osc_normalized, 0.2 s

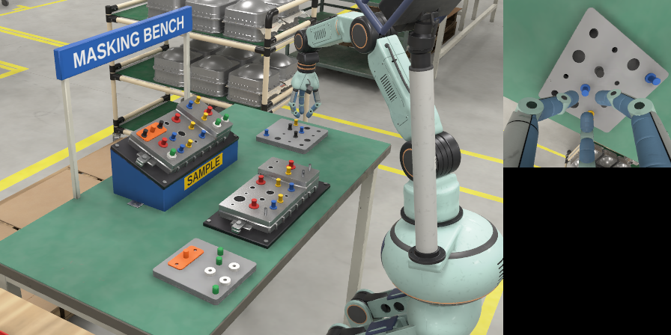R 473 -286 99, 0 1 -100, 100 8 0, 25, tips 0 -21 146, 18 10 147, -18 10 146. Base. Camera -379 1573 949, 43 -77 -46, -86 -51 4

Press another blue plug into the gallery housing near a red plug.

[0.017, -0.057, -0.135, -0.003, 0.010, -0.109, 0.64, 0.000, 0.000, 0.000, 0.000, 0.000, 0.000, 0.000, 0.000, 0.000, 0.000, 0.000, 0.000]
